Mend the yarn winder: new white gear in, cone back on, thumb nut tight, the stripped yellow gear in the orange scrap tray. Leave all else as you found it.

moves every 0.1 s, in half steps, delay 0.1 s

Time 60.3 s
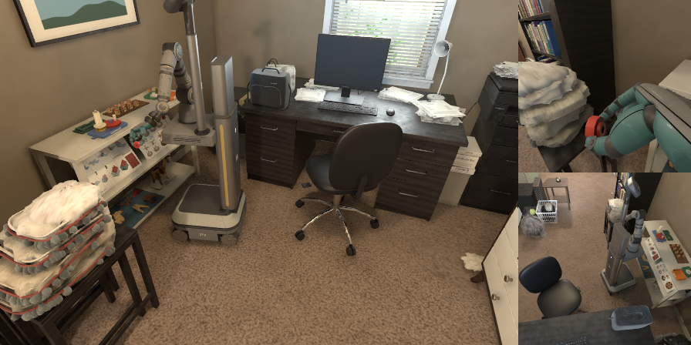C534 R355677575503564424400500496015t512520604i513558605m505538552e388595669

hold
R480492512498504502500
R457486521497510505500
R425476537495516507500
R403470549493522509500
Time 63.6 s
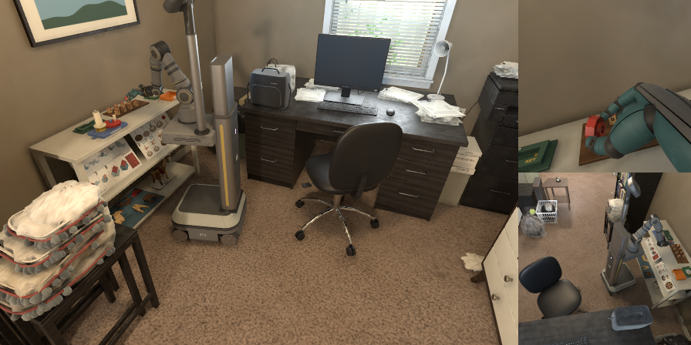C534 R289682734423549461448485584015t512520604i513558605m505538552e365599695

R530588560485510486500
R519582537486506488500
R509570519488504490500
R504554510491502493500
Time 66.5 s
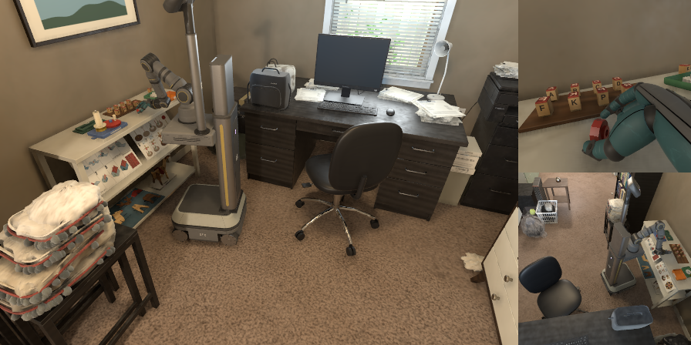C534 R295705745422556472454479586025t512513604i512566606m505537556e345617704

R493482497509506436500m500500505
R491482497514504427500m500500504
R491484497519502422500t500499500m500500503
R492486499525498419500
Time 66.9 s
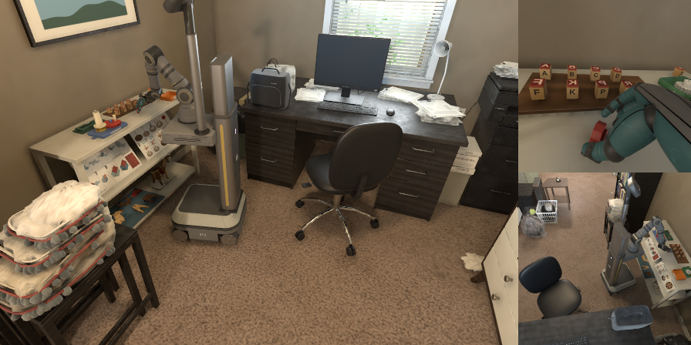C534 R294704745449583479451492587028t512512604i512567606m505537561e355606695

R492488499529498420500
R492486501533496421500
R491488497536498423500
R491492495538498425500
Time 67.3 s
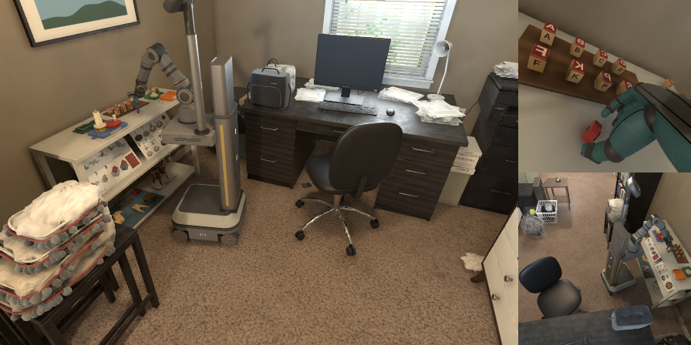C534 R294702745494600495448501585028t512511604i512567606m505537562e360602693

R491496493539500431500
R491498493538502439500
R491498495534504450500e448546482
R493498495529504458500e455546485
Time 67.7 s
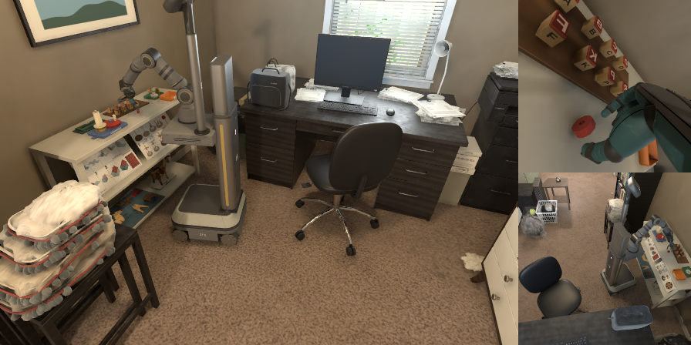C534 R294701745534592517449503586028t512511604i512567606m505537562e352607690

R493498497523502470500
R495500497518502477500
hold
hold
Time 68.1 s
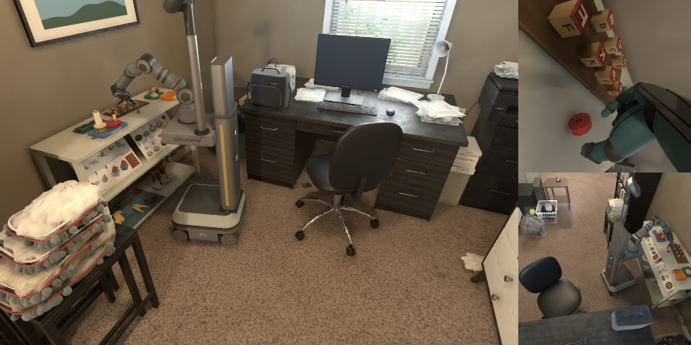C534 R293700744551581529451500587028t512511604i512567606m505537562e345615688

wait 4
R500500502
hold
hold
R499512506486502492500
R498526511475504486500
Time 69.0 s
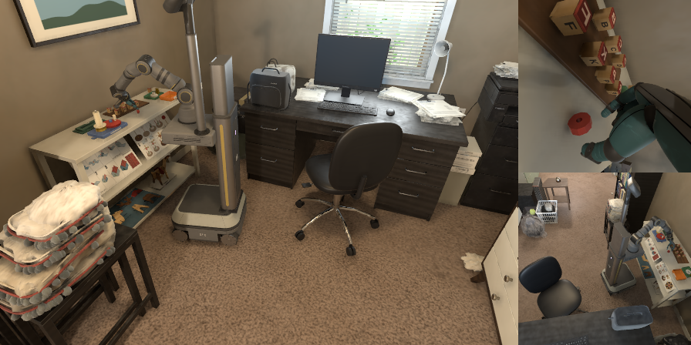C534 R293700744552580529451500587028t512511604i512567606m505537562e344616687

R498536512471504483500
R497534509475504486500
R499524504485502492500
hold
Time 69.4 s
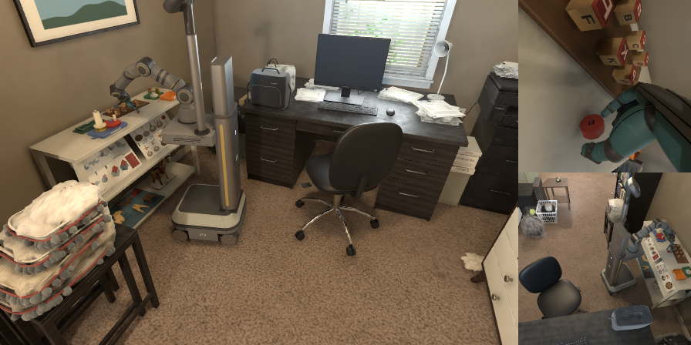C534 R293706745560578515454519587028t512511604i512567606m505537562e341620694

hold
hold
R502498500t500503500i500497500
Rt500509500i500491500
Rt500512500i500488500
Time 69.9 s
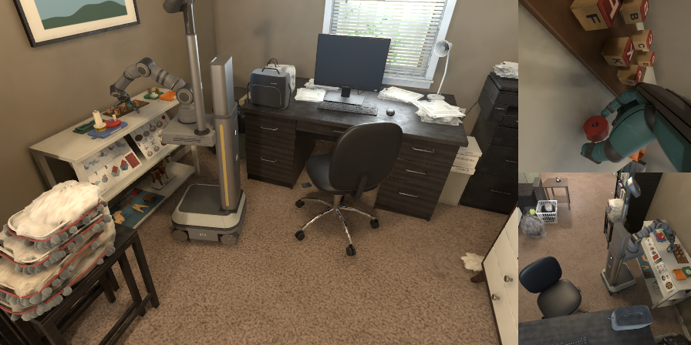C534 R293707745561578514454520587028t512512604i512567606m505537562e341621695

R500500500t500511500i500488500
Rt500503500i500496500
Rt501502499i501494498
Rt501507498i502490497m500500497
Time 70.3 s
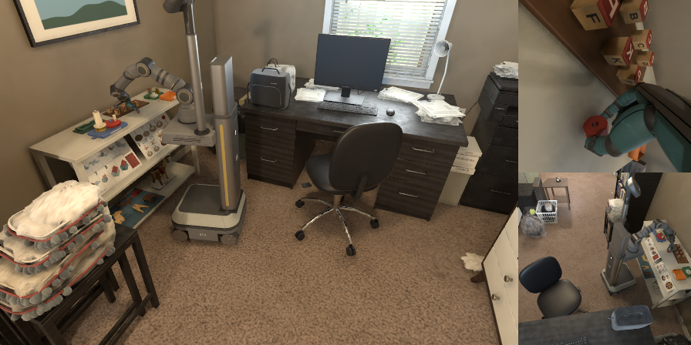C534 R293707745561578514454520587016t512519605i512559606m505537562e341621695

Rt501508498
Rt501510498
R500498500498500500500t501510498m500500497
R500490500493502507500
